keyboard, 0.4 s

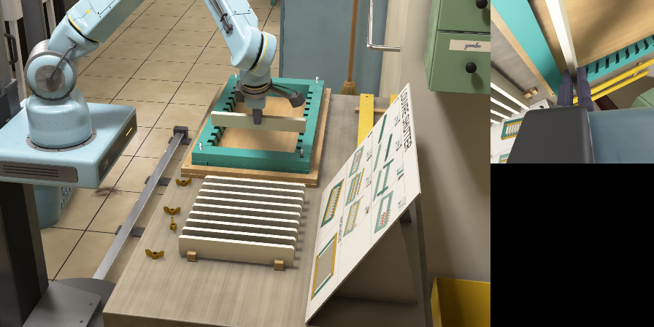R 30 647 1414, 6 92 38, 15 -39 91, 7. Base. Camera 773, 0 47 88, 100 0 0

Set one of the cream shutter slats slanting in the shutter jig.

> d6 f11 w85 i14 l2 x6
